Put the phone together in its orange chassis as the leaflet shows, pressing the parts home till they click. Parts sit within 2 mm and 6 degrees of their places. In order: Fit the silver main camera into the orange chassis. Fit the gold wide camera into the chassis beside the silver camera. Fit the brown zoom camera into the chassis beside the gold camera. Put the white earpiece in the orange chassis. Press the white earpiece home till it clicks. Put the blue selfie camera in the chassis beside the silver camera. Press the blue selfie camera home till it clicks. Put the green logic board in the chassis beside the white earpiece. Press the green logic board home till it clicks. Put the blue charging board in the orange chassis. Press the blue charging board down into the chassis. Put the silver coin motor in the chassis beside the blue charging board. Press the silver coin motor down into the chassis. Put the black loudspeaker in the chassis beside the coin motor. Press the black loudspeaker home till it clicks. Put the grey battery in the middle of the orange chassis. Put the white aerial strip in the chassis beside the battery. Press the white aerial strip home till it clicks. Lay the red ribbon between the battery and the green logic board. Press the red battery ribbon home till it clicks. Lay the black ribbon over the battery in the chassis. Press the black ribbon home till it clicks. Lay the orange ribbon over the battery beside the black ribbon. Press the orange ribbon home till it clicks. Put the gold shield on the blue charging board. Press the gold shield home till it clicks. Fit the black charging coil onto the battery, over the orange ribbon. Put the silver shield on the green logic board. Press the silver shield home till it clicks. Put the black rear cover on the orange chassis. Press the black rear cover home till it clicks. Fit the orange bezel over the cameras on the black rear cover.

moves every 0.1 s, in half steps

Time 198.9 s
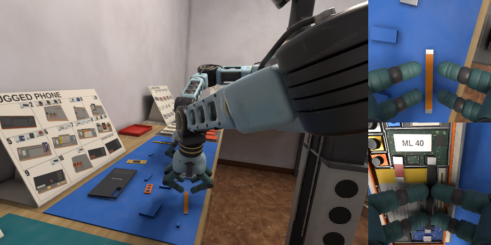C512 R506576431500600499403500524000t519492609i519509609m481508609r481492609e530492497 L508571377501595532600500497015t519515609i519485609m481484609r481516609e536494294

Rt500504500i500496500m500495500r500505500
Rt500501500i500499500m500499500r500501500
Rt500502499i500498499m500498499r500502499
Ri500497498m500497498r500503498
hold
Ri500498499m500498499r500502499
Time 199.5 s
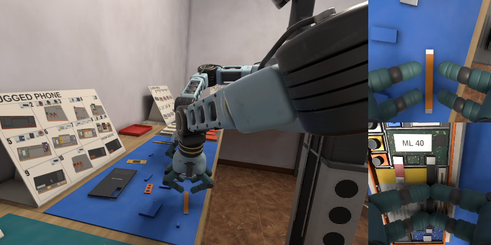C512 R506576431500600499403500524000t519494609i519507609m481507609r481493609e530492497 L508571377501595532600500497015t519515609i519485609m481484609r481516609e536494294

Rt500499499i500500499m500501499r500499499
Rt500496500i500503500m500504500r500497500
Rt500495500i500504500r500496500
hold
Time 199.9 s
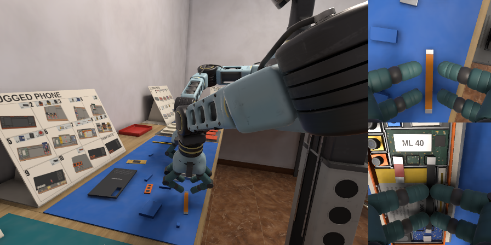C512 R506576431500600499403500524002t519491609i519509609m481509609r481491609e530492497 L508571377501595532600500497015t519515609i519485609m481484609r481516609e536494294

Rm500502500
R502496502
R502492500
R502490500
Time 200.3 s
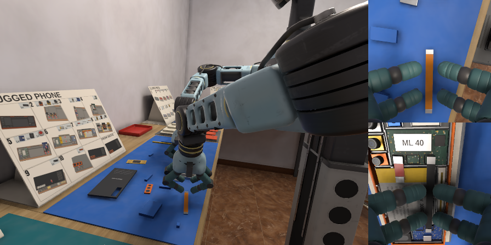C512 R506576431500600499403500524006t519489609i519511609m481511609r481489609e530492497 L508571377501595532600500497015t519515609i519485609m481484609r481516609e536494294

hold
hold
hold
hold
R502498502500504500500t500505500i500495500m500495500r500505500
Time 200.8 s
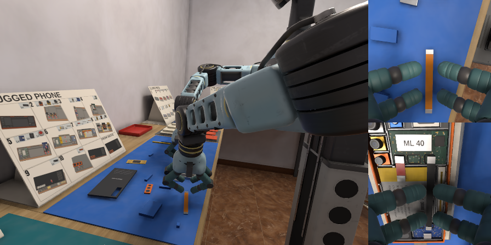C512 R506575431500600499403500524006t519489609i519511609m481511609r481489609e530491497 L508571377501595532600500497015t519515609i519485609m481484609r481516609e536494294

R502498502500508500500
R502498502500508500500t500505500i500495500r500505500
R502498502500506500500t500501500i500499500m500499500r500501500
R502500502t500504497i500494496m500495496r500505496
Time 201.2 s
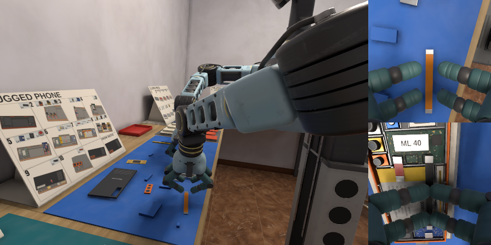C512 R506575431500600499404500528000t519493609i519507609m481507609r481493609e530491497 L508571377501595532600500497015t519515609i519485609m481484609r481516609e536494294

R502504502t500508493i500488490m500488490r500512490
R502510502t500512490i500482484m500482484r500517484
R502512500t500511490i500483484m500483484r500517484
R502510500i500483484m500483484r500517484
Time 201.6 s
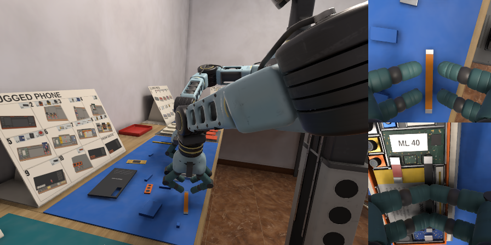C512 R505576431500600499404501528000t519495607i519505608m481505607r481495608e530492497 L508571377501595532600500497015t519515609i519485609m481484609r481516609e536494294

Rt500511491
hold
hold
R504508501
R504510501
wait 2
R502504500
R502498500
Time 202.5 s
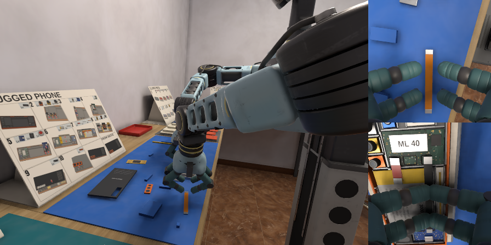C512 R505576431500600499404500529000t519496607i519505607m481505607r481495607e530492497 L508571377501595532600500497015t519515609i519485609m481484609r481516609e536494294

R502494500
R504490501
hold
R504492503
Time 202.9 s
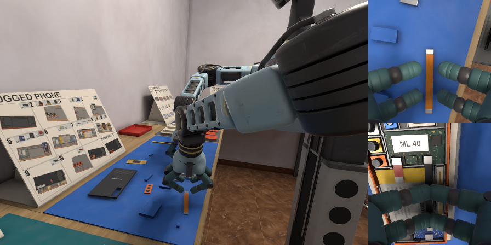C512 R506575431500600499404500528000t519496607i519505607m481505607r481495607e530492497 L508571377501595532600500497015t519515609i519485609m481484609r481516609e536494294

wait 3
R502498500m500484485
Rt500507494i500488489m500489490r500512489
R502502498500498500500t500499499i500498497m500499497r500502497
R502506500t500493501i500506501m500506501r500494501
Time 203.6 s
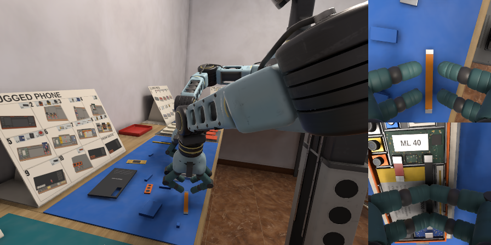C512 R506575431500600499404501528000t519495607i519505608m481505607r481495608e530492497 L508571377501595532600500497015t519515609i519485609m481484609r481516609e536494294

R502508500t500493502i500507502m500507502r500493502
Rm500505502
hold
Rr500498500
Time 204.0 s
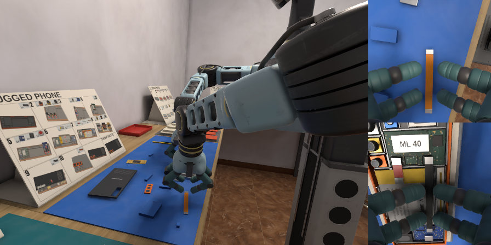C512 R506576431500600499404501528008t519488609i519512609m481511609r481489609e530492497 L508571377501595532600500497015t519515609i519485609m481484609r481516609e536494294

Rt500505500i500495500m500495500r500505500
hold
Rt500505500i500495500m500495500
Rt500503500
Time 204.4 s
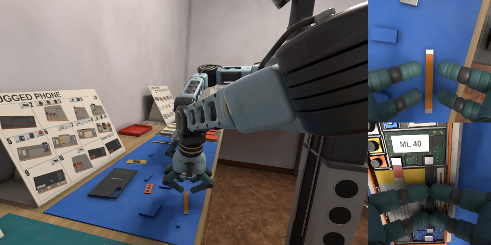C512 R506576431500600499404501528000t519493609i519507609m481507609r481493609e530492497 L508571377501595532600500497015t519515609i519485609m481484609r481516609e536494294

Rt500502499i500497498m500497498r500503498
R502500500500496500500t500503498i500495497m500495497r500505497
R502500502500494500500
R502500502500492500500
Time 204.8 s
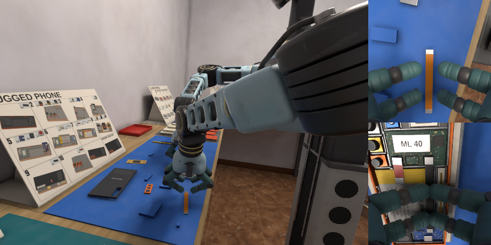C512 R506576431501600499403501526000t519494609i519506609m481506609r481494609e530492497 L508571377501595532600500497015t519515609i519485609m481484609r481516609e536494294

R502498502500492500500
hold
hold
hold
hold
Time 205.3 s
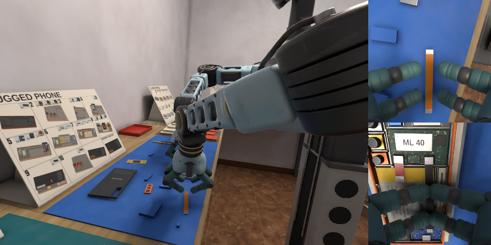C512 R506576431501600500403501523000t519494609i519506609m481506609r481494609e530492497 L508571377501595532600500497015t519515609i519485609m481484609r481516609e536494294

Ri500497497m500497497r500503497
R502500500t500499499i500500499m500500499r500500499
Rt500496500i500504500m500504500r500497500
Rt500495500i500505500m500505500r500495500
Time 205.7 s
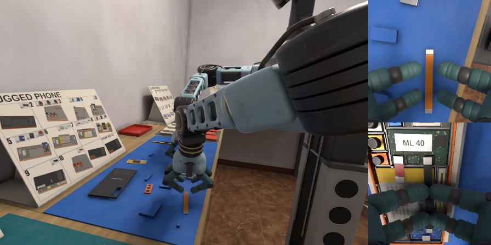C512 R505576431501600500403501523000t519491609i519508609m481508609r481492609e530492497 L508571377501595532600500497015t519515609i519485609m481484609r481516609e536494294

hold
Rr500496500
R502496502r500498500
R502492502r500499500
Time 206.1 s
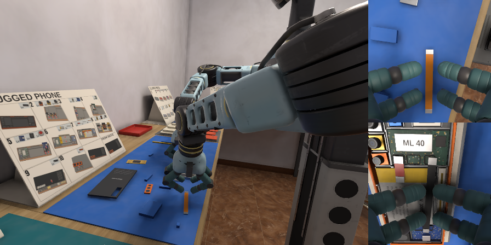C512 R505576431501600500403501523006t519489609i519511609m481511609r481488609e530492497 L508571377501595532600500497015t519515609i519485609m481484609r481516609e536494294

R502490502r500501500
Rr500501500
hold
hold
hold
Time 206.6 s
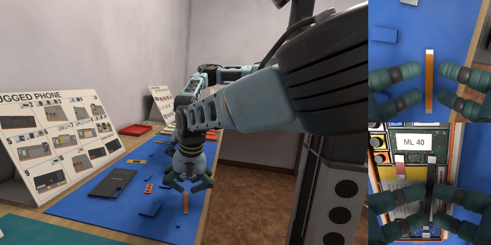C512 R505575431501600500403501523007t519489609i519511609m481511609r481489609e530492497 L508571377501595532600500497015t519515609i519485609m481484609r481516609e536494294

R500494492485504505500t500499500i500501500m500501500r500499500
R498490481468506510500
R497490473455508514500
R497492473453508513500
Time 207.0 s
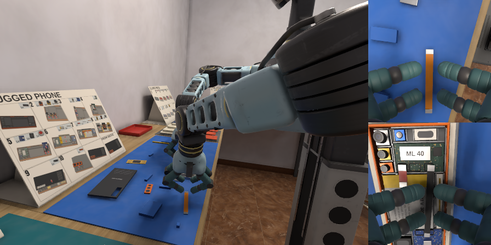C512 R505574428496599484403500526008t519488609i519512609m481512609r481488609e532493502 L508571377501595532600500497015t519515609i519485609m481484609r481516609e536494294

R498498479463506511500
R498502487
R499506494
R500506498t500505500i500495500m500495500r500505500
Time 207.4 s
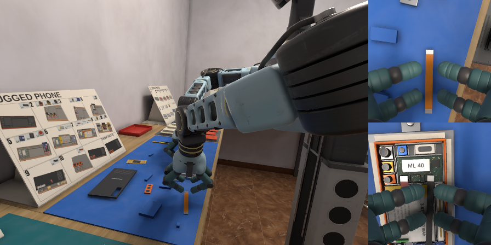C512 R504574425492596472404500528008t519488609i519512609m481512609r481488609e535496507 L508571377501595532600500497015t519515609i519485609m481484609r481516609e536494294

R502504500498500500500
Rt500505500r500505500
Rt500505500i500495500m500495500r500505500
Rt500502499i500497499m500497499r500503499
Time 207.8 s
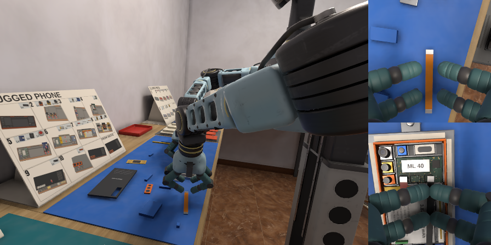C512 R504574426492596472404501528000t519494609i519507609m481508609r481493609e536496507 L508571377501595532600500497015t519515609i519485609m481484609r481516609e536494294

R502494500t500502498i500496497m500496497r500504497
R502488500i500496496m500495496r500504496
R502478500500496500500t500502498r500505496
R504472503500494500500t500502498i500496496m500494495r500505495
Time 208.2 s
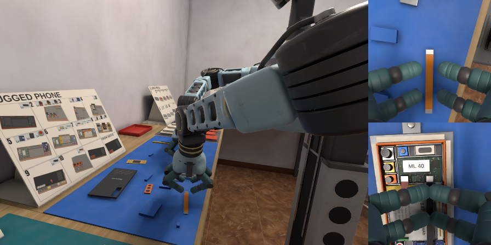C512 R504573426493596472404501527000t519494608i519506608m481507609r481493609e536495507 L508571377501595532600500497015t519515609i519485609m481484609r481516609e536494294

R504472503500492500500t500503498i500495496r500506495
R502476502m500493494
R502484500500496500500t500503497i500494496r500507494
Rm500492494r500508494
